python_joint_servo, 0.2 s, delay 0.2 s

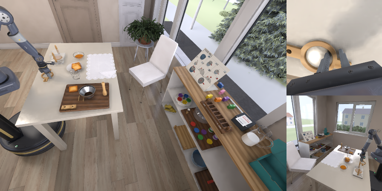R joints 0 52 112 0 15 -4, 392 -1 14, 1 0 -100, 6 -100 0, 29. Torso joints 518. Base. Camera 278 -1300 942, 53 40 -74, 69 -71 11
arm.servo_j([0.003, 0.912, 1.962, 0.001, 0.258, -0.068])
arm.gripper.move(0.029)
torso.move(0.518)
base.move(0.000, 0.000, 0.000)

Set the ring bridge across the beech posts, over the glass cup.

arm.servo_j([0.006, 0.911, 1.962, 0.000, 0.261, -0.070])
arm.gripper.move(0.007)
